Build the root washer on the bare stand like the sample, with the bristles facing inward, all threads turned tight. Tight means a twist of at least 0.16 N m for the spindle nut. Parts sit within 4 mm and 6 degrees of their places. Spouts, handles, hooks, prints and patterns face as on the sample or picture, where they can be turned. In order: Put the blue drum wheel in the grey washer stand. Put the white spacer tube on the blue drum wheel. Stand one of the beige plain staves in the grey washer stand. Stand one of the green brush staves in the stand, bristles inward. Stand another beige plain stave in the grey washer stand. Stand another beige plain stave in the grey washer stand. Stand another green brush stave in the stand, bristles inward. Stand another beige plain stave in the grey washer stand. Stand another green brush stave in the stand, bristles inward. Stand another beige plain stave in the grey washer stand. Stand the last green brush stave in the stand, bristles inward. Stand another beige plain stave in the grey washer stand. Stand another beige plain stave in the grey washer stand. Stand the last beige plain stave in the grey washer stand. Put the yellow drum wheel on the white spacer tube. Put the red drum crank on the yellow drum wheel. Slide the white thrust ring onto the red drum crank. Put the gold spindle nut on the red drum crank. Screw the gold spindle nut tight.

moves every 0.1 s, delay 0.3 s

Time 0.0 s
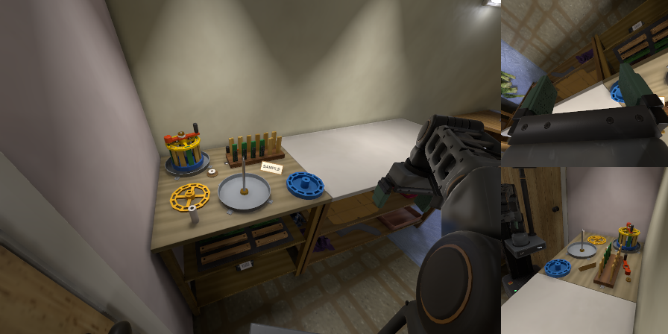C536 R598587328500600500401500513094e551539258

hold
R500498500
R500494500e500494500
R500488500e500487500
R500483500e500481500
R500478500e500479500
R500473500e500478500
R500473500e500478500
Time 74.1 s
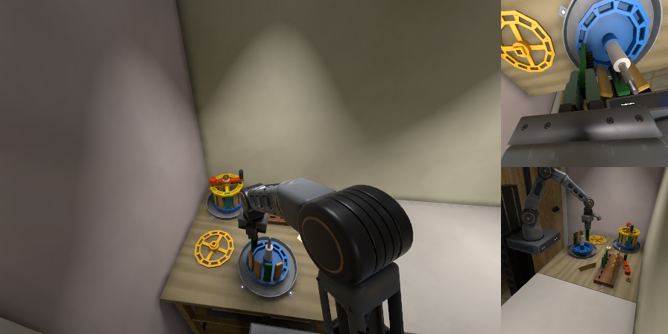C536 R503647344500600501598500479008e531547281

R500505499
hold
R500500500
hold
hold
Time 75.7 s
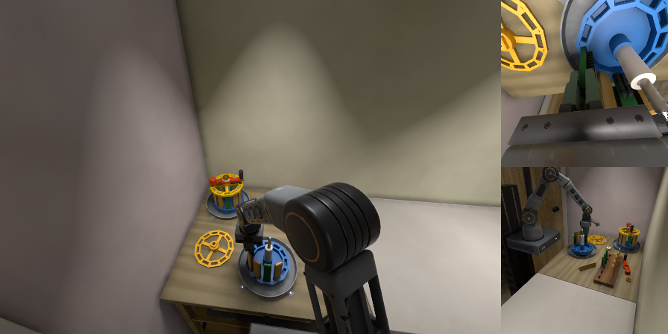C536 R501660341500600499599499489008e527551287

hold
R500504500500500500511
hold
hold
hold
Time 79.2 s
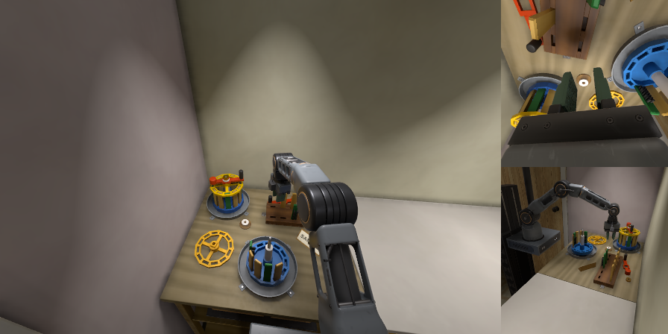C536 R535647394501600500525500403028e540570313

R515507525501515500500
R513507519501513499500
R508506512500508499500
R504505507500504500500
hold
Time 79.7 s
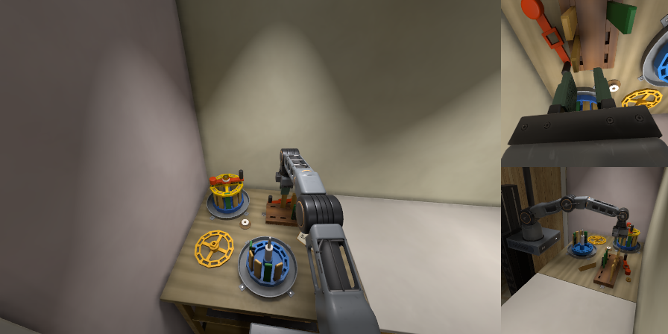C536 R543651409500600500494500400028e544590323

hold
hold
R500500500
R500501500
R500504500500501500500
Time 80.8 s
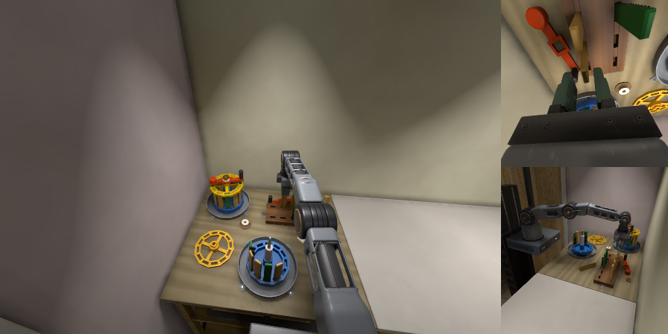C536 R545657411501600500488500401028e545601327

hold
R500500500
hold
hold
R500495500
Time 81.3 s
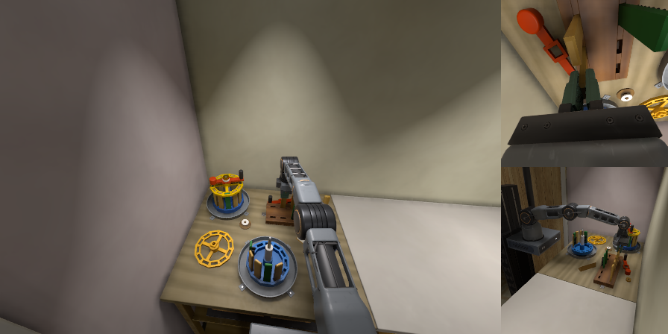C536 R545663411501600500488500401009e545603327

R500490500
R500480500
R500472498500498500500
R499468491500496500500
R498471481500493500500
R496478469500489500500
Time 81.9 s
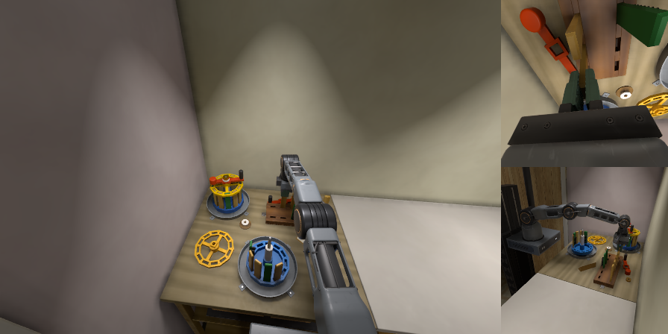C536 R545659411501600500488500401008e545601327

R494487460500485500500
R493494452500483500500
R493498448499482500500
R493500446499481500500
R493501446499481500500
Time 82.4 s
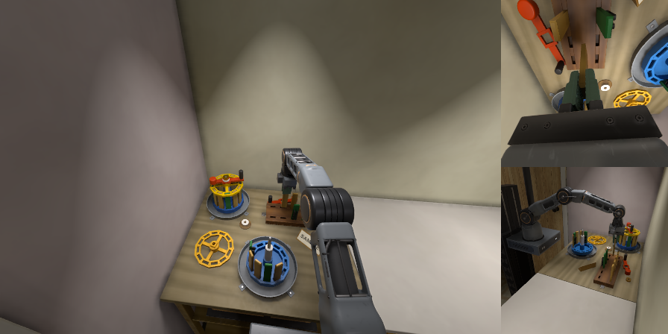C536 R543646400501600501504501400008e544576317

R493501446499481500500
R493501446499481500500
R492501446499481500500
R492501447499482500500
R493501447499482500500
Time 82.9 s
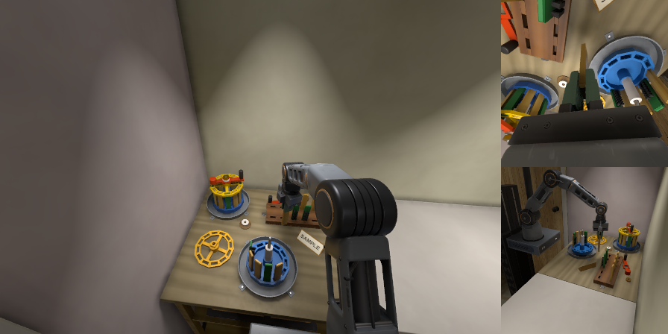C536 R540645372501600501537501407008e543555297

R493501447499481500500
R493503451499482500500
R494506456499484500500
R495509465499488500500
R497510475499492500500
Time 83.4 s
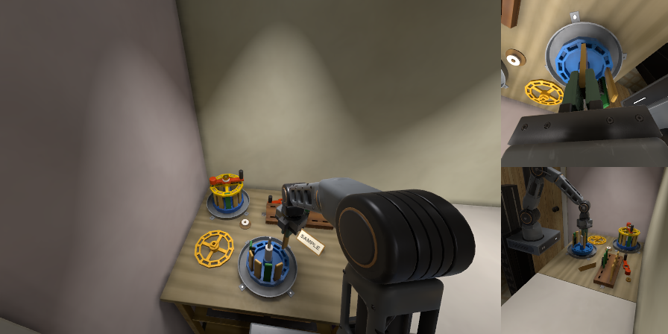C536 R535646344500600501566501425008e542544277

R498510487500496500500
R499508495500498500500
R500505499
hold
hold
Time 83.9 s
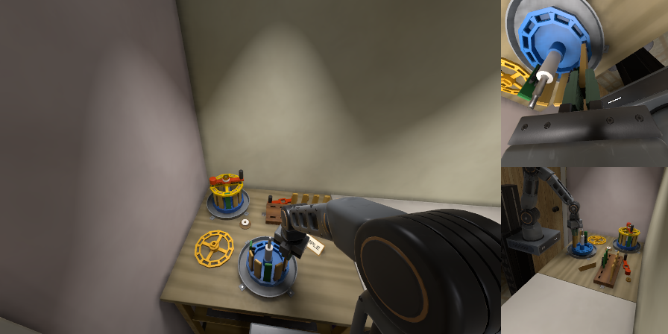C536 R533650328500600501579500439008e543541268

hold
R500501500
R500502500
R500506499
R500510499
R500514500
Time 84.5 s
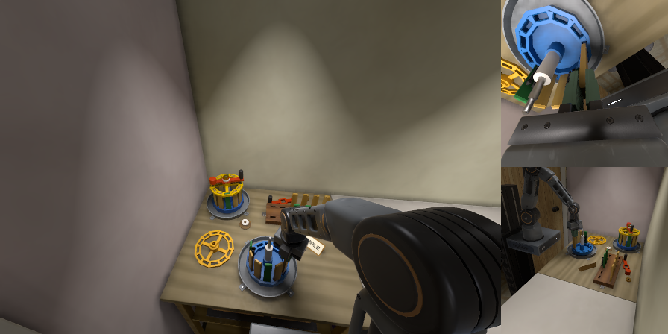C536 R533652328500600500580500440008e542541269

R500515500
R500513500
R500508500500501500500
R500504500
R500501500
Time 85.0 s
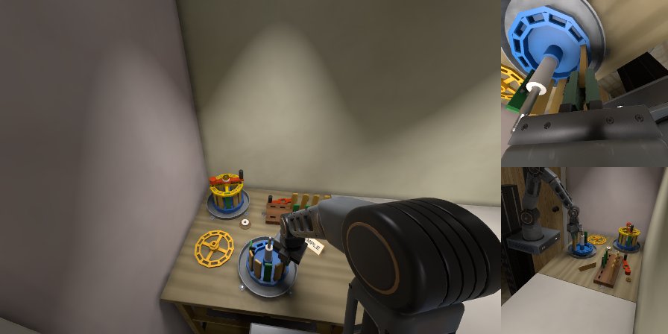C536 R533658328500600500580500440008e542542273

hold
hold
R500500500500500500511
hold
hold
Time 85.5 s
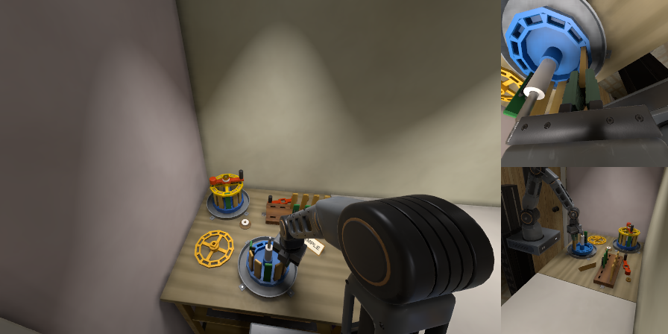C536 R533659328500600500579500439008e541543275

hold
hold
hold
hold
hold
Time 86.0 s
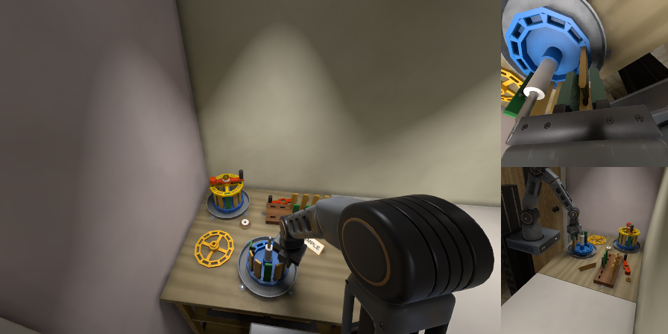C536 R533659328500600500579500439019e541543275

R500494500
R500487500500500500509
R501477502500501500500
R502471505500502500500
R504470511500506500500
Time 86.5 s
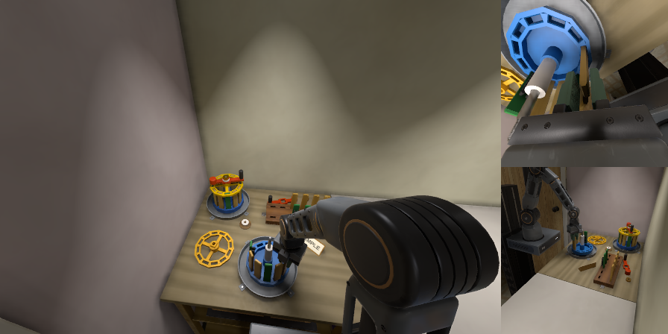C536 R533658328500600500579500439019e541543274

R507473519500510500500
R510483529500514500500
R513492536499517500500
R514498540499518500500
R515501542500519500500
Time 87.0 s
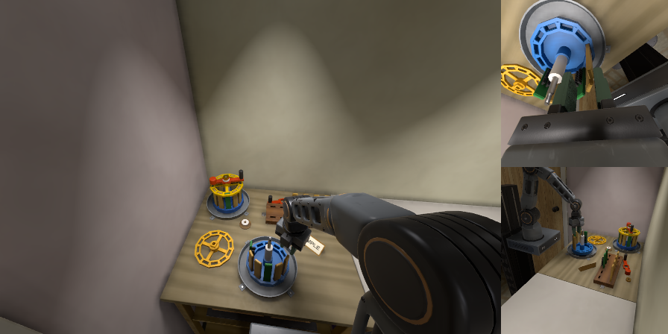C536 R535644334500600501572500431028e543541267

R515503542501519500500
R515504542501519500500
R515506542500519500500
R515508543500519500500
R515509542500519499500
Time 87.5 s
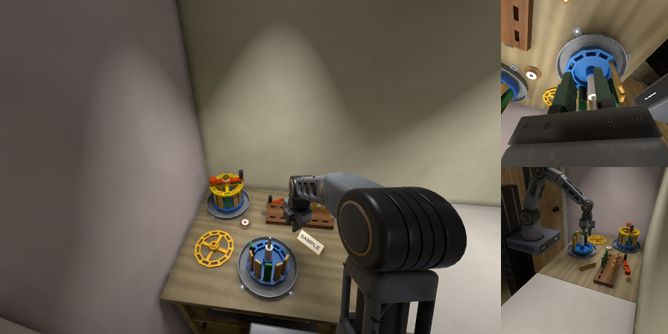C536 R543643355500600500546500411028e544546282

R514509542501519499500
R514509541501519500500
R514510540501518500500
R512510534500516500500
R510509527500513500500
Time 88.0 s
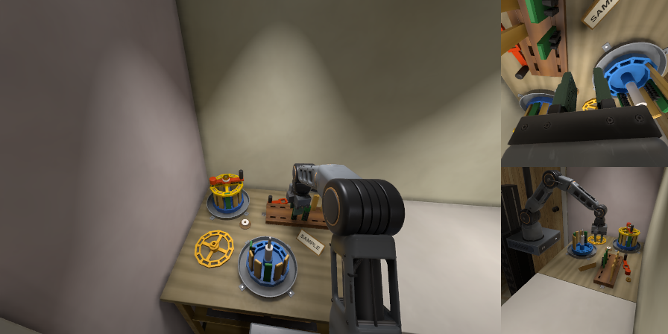C536 R550647375501600499516499401028e547557300

R506508518501508500500
R503506510501504500500
R501503504
hold
hold
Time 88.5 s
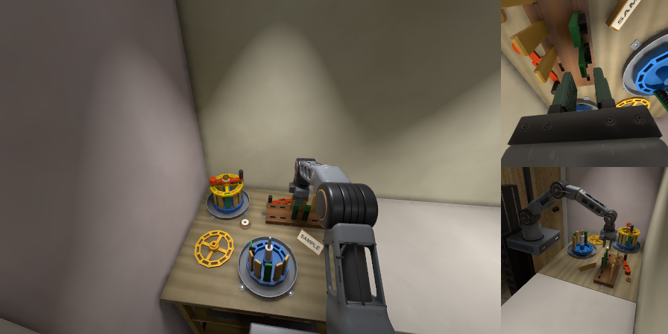C536 R556652391500600500490500401028e550570312

hold
R500504500
R500510500
R500518500
R499522500500501500472
R499519500
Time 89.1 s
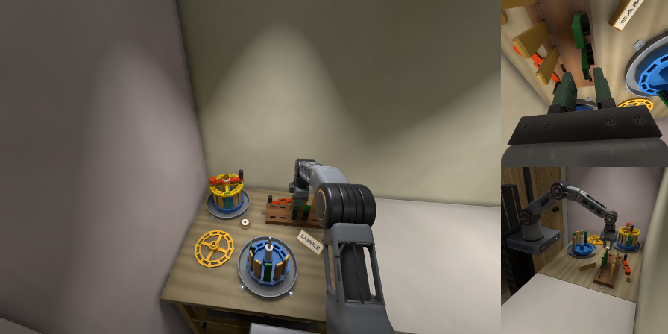C536 R556653392500600500489500401028e550571313

R500513500
R500506500
hold
R500500500
hold
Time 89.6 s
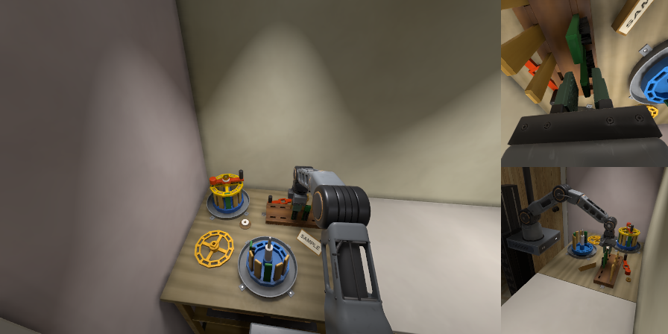C536 R556663392500600500488500401019e550575316

hold
R500495500
R500488500
R500478499500501500500
R500471498500502500500
R498469494500506500500
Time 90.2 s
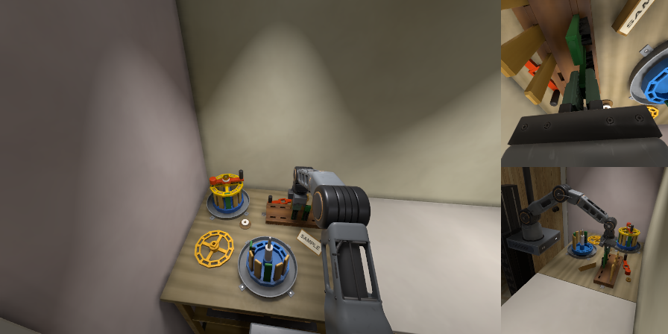C536 R556662392500600500488500401008e550575316

R497471490500509500500
R494480485500513500500
R493489480500517500500
R492496477499519500500
R492498476499520500500
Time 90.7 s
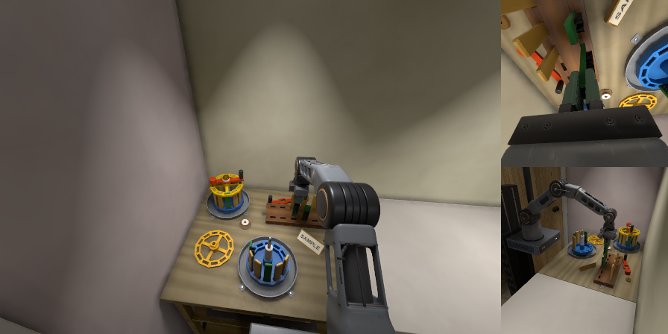C536 R555649390500600500480500402008e549568311

R492500476500520500500
R492500475500520500500
R491500475500519500500
R491500475500519500500
R492500475499520500500
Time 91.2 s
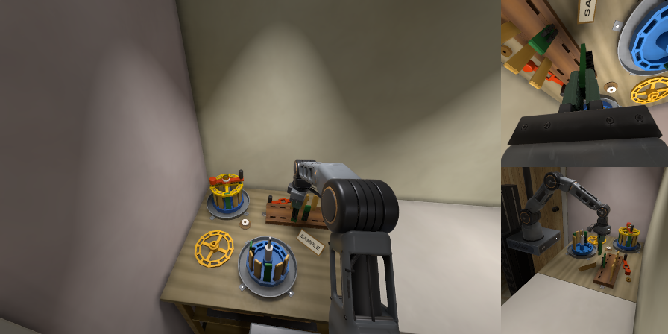C536 R551646378501600500449501414008e547558302

R492499476499520500500
R492500476500519500500
R491500476500519500500
R491500475500520501500
R492499476500520501500
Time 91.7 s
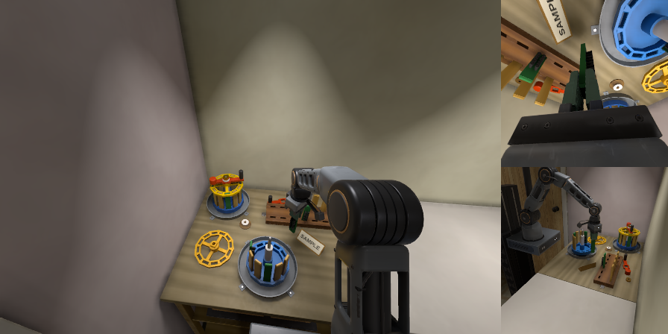C536 R547646366501600500424501435008e546551293

R492499475499520500500
R492500475499519500500
R491500476500519500500
R492500476500519500500
R492502477500519500500
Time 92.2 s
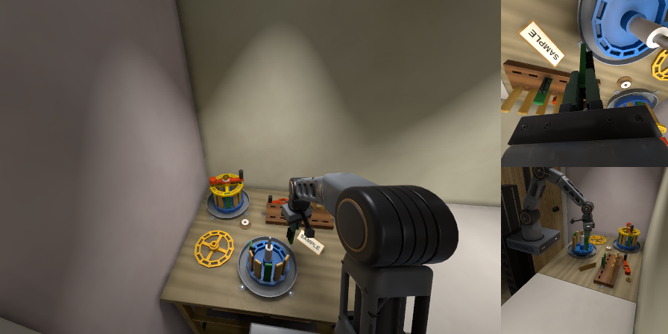C536 R542646352500600500405500470008e544546283

R493504479500517500500
R494508483500513500500
R496510487499510500500
R498511493499506501500
R499509498
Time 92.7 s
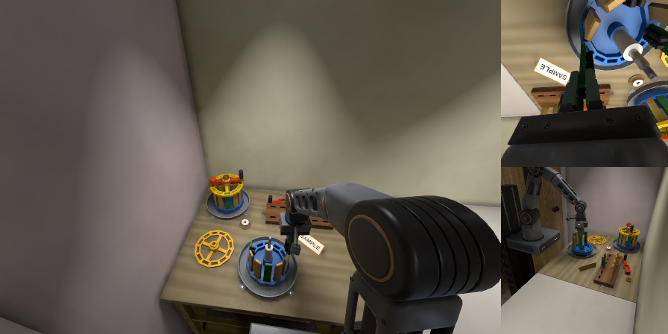C536 R538646341501600500400501500008e543543274

R500505500
hold
R500500500
hold
hold
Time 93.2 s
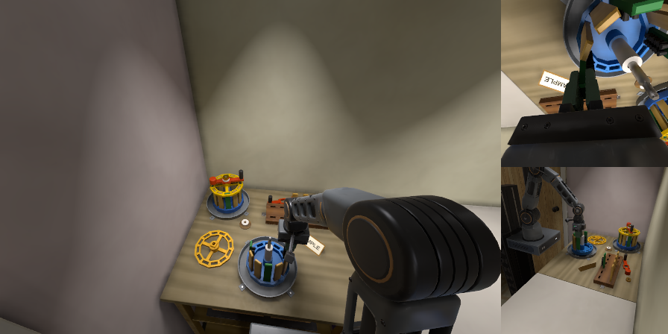C536 R536651336500600499401500513008e543543275

R500501500501500499500
R501503500
R501507500
R501511500501500500500
R500514500
R500515500
R500512500
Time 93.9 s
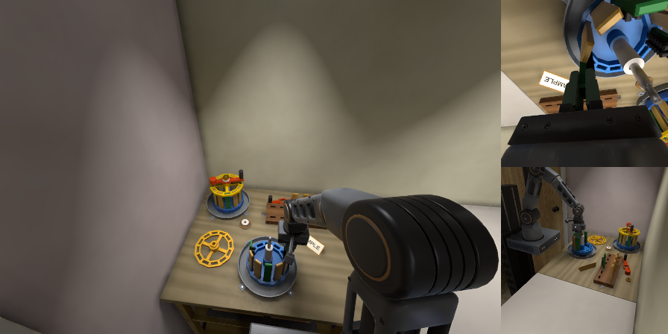C536 R536653336501600500401501512008e543543276

R500508500
hold
R500501500
hold
hold
